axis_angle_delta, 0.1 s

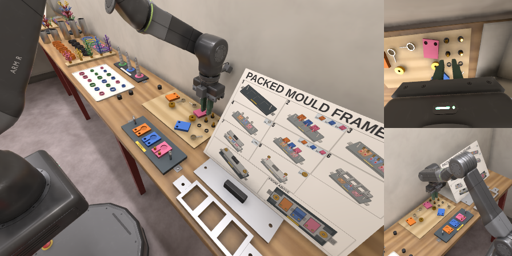R 643 -195 71, 0 0 -100, -14 -99 0, 19. Camera 193 -479 482, 57 44 -69, 63 -78 2

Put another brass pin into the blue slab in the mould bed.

position: 0.4 -0.1 -0.6; rotation: -0.11 -0.99 -0.13 0.2
